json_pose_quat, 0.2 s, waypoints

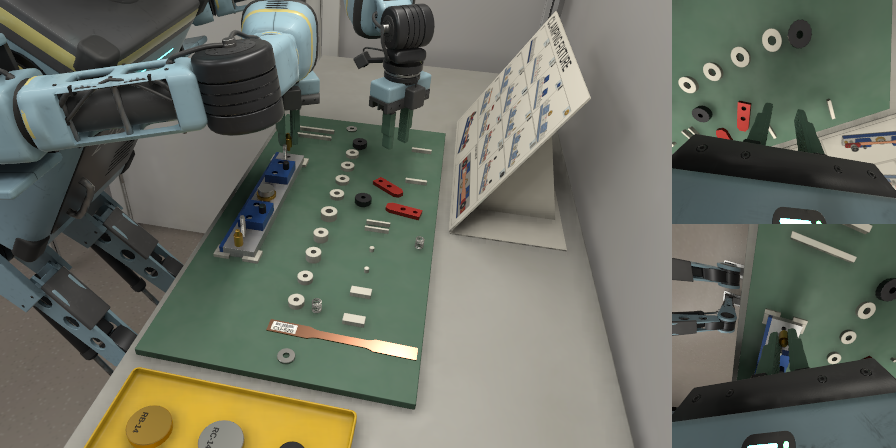R 363 129 888, 0 0 -100, 87 50 0, 13. L 563 171 893, 0 -1 -100, 59 80 0, 32. Base. Camera 633 -755 1385, -15 78 -61, 98 21 3
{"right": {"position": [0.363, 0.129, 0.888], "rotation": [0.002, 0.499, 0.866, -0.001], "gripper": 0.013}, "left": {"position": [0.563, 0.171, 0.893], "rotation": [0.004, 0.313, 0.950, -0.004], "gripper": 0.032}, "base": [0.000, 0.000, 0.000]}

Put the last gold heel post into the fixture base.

{"right": {"position": [0.363, 0.128, 0.885], "gripper": 0.000}}
